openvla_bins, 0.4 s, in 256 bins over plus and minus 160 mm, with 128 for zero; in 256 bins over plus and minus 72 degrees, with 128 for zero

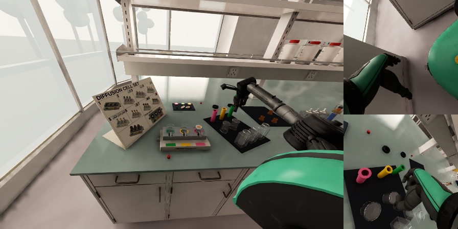R 408 -30 744, 5 87 49, 44 -46 77, 25, tips 17 19 106, 17 75 107, 6 43 74, -10 40 66, -21 39 59. L -359 861 339, -12 92 36, 47 37 -80, 96, tips 15 12 123, 21 -106 124, 4 -106 125, -13 -107 122, -28 -104 102. Base. Head -32 28. Camera 1343, 5 -84 -54

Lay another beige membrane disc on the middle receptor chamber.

128 128 128 128 128 128 68 128 128 128 128 128 128 128 128 128 128 128 128 128 128 128 128 128 128 128 128 128 255 128 128 128 128 128 128 128 128 128 128 128 128 128 128 128 130 120 130 128 128
